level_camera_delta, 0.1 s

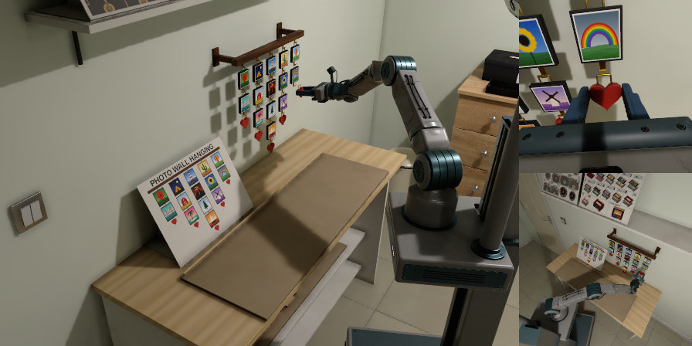R 171 748 1966, -83 18 53, 54 1 84, 45. Base. Camera 1061, -1 50 86, 100 1 0

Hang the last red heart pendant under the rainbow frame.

R496499502500500500492 B500500500
